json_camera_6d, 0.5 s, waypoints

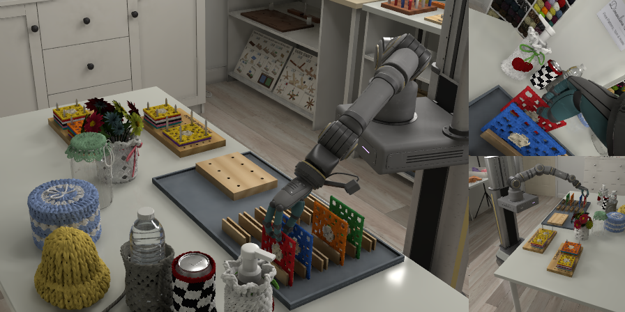R 89 154 1301, -19 92 34, -81 5 -58, 3, tips 13 30 104, 18 45 105, 3 46 105. Base. Camera 828, 1 -89 -45
{"arm": {"position": [0.089, 0.154, 1.301], "rotation": [0.552, 0.384, -0.741, -0.813, 0.048, -0.580], "gripper": 0.003, "thumb": [0.013, 0.030, 0.104], "index": [0.018, 0.045, 0.105], "middle": [0.003, 0.046, 0.105]}, "base": [0.000, 0.000, 0.000]}

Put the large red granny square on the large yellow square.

{"arm": {"position": [0.064, 0.049, 1.301], "rotation": [0.534, 0.336, -0.776, -0.841, 0.117, -0.528], "gripper": 0.000, "thumb": [0.014, 0.036, 0.102], "index": [0.018, 0.039, 0.103], "middle": [0.003, 0.043, 0.104]}, "base": [0.000, 0.000, 0.000]}
